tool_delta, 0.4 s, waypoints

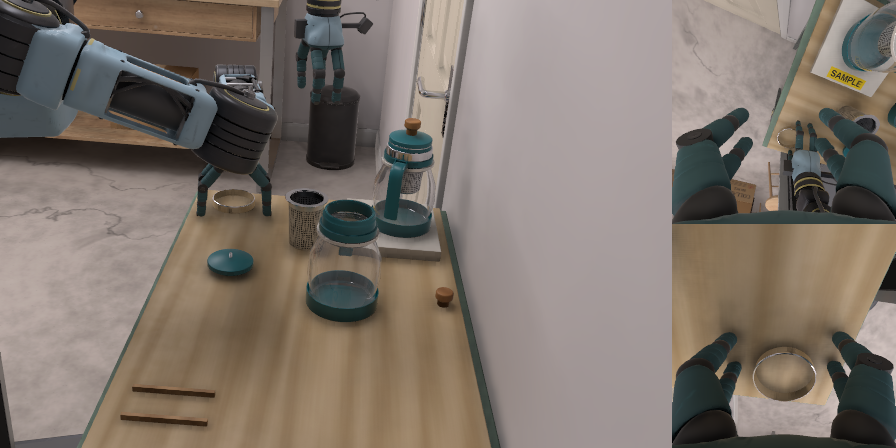R -138 595 1210, 1 100 0, -99 1 -14, 100, tips 19 -57 131, 19 59 131, -19 59 132, -19 -58 132. L -2 401 1310, 0 100 0, 32 0 -95, 72, tips 19 44 131, 19 -44 131, -19 -44 131, -19 44 131. Base. Camera 1474, 3 46 89, 100 -7 0

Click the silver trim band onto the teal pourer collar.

R468501500500500500483t500509501i500489501m500490501r500511501 L500499500500500500499i500500500m500500500r500500500 B500500500
